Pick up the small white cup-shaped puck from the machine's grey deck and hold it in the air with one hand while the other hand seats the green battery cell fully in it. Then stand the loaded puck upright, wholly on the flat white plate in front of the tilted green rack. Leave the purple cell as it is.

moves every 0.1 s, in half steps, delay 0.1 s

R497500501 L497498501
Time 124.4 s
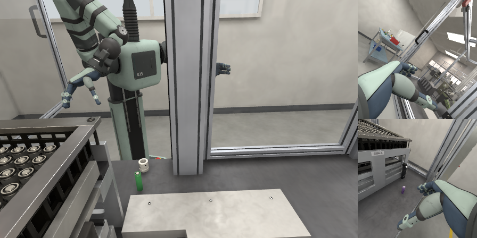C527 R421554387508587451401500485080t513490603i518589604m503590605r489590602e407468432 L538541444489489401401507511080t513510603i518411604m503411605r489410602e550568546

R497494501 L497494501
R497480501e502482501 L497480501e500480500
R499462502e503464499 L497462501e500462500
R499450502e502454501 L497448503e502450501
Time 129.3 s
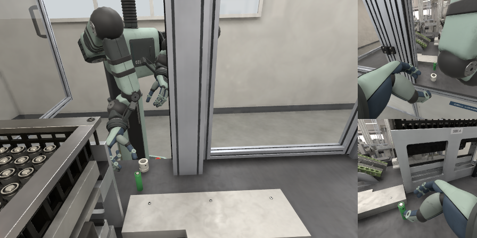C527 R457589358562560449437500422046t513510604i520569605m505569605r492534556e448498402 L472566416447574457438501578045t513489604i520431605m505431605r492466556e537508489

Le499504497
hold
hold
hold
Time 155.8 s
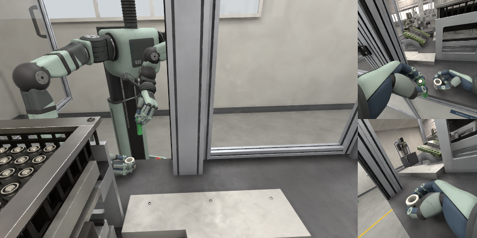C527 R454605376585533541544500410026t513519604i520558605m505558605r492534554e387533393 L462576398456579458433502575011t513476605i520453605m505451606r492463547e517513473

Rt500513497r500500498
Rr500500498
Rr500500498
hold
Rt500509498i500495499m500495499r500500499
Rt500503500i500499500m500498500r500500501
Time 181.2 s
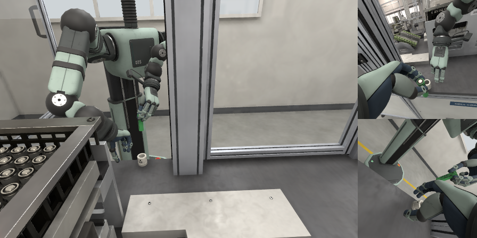C527 R449596376507600498535500594043t513511604i520567605m506567606r492534555e431499394 L463574401452582468448503585011t513476604i520453605m505451606r492463547e523507476

R507492498508566509500
R508494496514564515500
R508494496520562517500
R508496496526560517500
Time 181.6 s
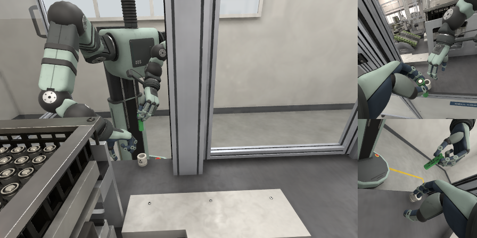C527 R450595375499600503574498568043t513511604i520568605m506567606r492534555e424495394 L463574401452582468448503585011t513476604i520453605m505451606r492463547e523507477

R508496496529558516500
R506498496533558515500
R504498495536558514500
R503500497539556508500
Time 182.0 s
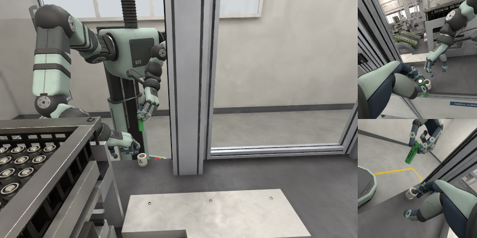C527 R451594374494596527595498531043t513511604i520568605m506567606r492534555e416497392 L463574401452582468448503585011t513476604i520453605m505451606r492463547e523507476

R503500497539556504500
R501502496540556500500
R501502498539556496500
R500504500538556491500
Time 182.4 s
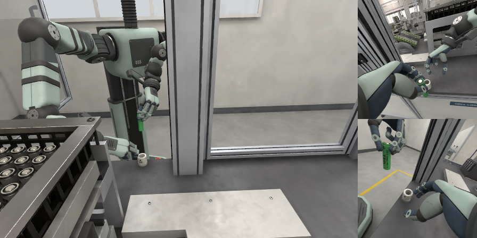C527 R452594374508584554599498490043t513511604i520568605m506567606r492534555e405504390 L463574401452582468448503585011t513476604i520453605m505451606r492463547e523507477

R499506502537554489500
R499508504537554484500
R498508506536556480500
R498510508533556475500
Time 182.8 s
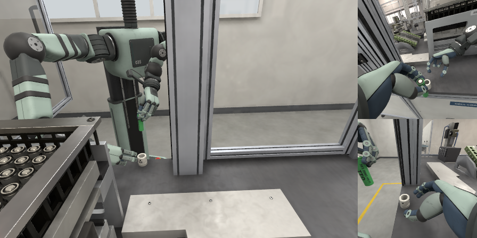C527 R453596374538565566587498451044t513511604i520568605m506567606r492534555e391513391 L463574401452582468448503585011t513476604i520453605m505451606r492463547e523507477

R499512510529554474500
R504516514527548475500
R512520516522540478500
R519524519516530482500
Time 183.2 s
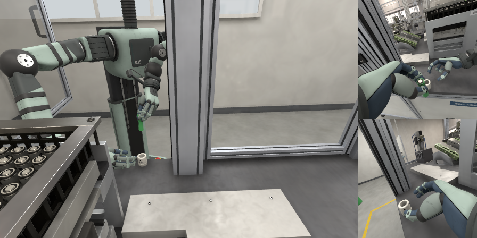C527 R455598375571542557563498423044t513511604i520568605m506567606r492534555e380524394 L463574401453582468448503585011t513476604i520453605m505451606r492463547e523507477

R527526521513520487500
R529524522507510492500
R527518521504504495500
R520512517
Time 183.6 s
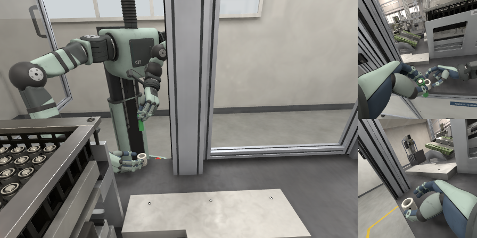C527 R460603379581532550553500415044t513511604i520568605m506567606r492534555e384532394 L463574401452582468448503585011t513476604i520453605m505451606r492463547e523507477

R513506511
R506502506
hold
hold
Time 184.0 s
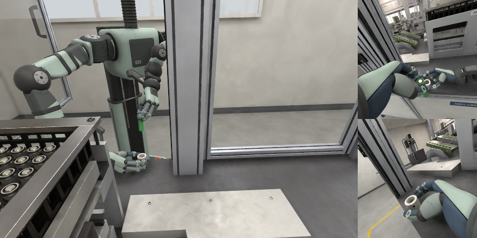C527 R463605380581531550553500415044t513511604i520568605m506567606r492534555e387535393 L463574401452582468448503585011t513476604i520453605m505451606r492463547e523507477

hold
Rt500504500i500496500m500496500
R499498504t500506500i500495500m500494500
Ri500495500
Rt500505500i500495500m500494500
Rt500504500i500495500m500494500 Lt500488497
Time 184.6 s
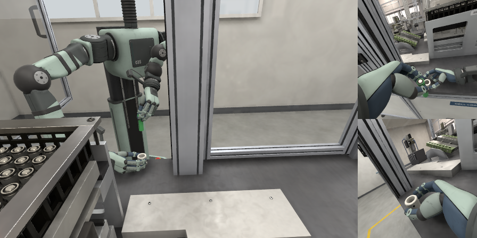C527 R462605380581531550553500415034t513516604i520563605m506562606r492534555e387535393 L463574401452582468448503585011t513476604i520453605m505451606r492463547e523507477

Rt500504500i500495500m500494500
Rt500499500i500494500m500499500
Ri500494500
Rt500505499i500498499m500497498
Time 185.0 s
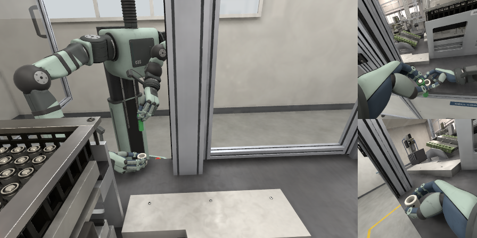C527 R462605380581531550553500415028t513517605i520559606m506558606r492534555e387535393 L463574401452582468448503585011t513476604i520452605m506451606r492463547e523507477

Rt500509498m500495498r500500498
Ri499500499
Ri499498500r500500498
Rt500507499r500500498
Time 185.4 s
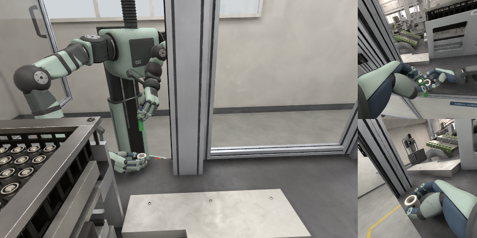C527 R462605380581531550553500415027t513518604i520558605m506557605r492534554e387535393 L463574401452582468448503585011t513476604i520452605m506451606r492463547e523507477

Rr500500498
hold
Rr500500498
hold
hold
